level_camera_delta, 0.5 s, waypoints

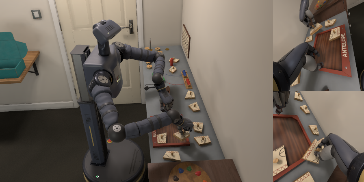R 224 1090 1109, 0 100 1, 81 -1 59, 1, tips 16 35 124, 16 57 126, 7 45 62, -10 43 56, -22 42 51. L 135 1101 1329, 0 100 -3, -53 3 85, 14, tips 15 -26 124, 15 -68 125, 6 -43 73, -10 -40 66, -21 -39 58. Base. Camera 1976, -3 57 82, 100 5 0

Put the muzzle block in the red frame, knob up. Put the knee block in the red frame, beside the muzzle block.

R426501575503427498499t501511496i502487495m500500500r500500500l501499500 L530500643501479501501t500499500i500501500m500499501r500500500l500500501 B500500500
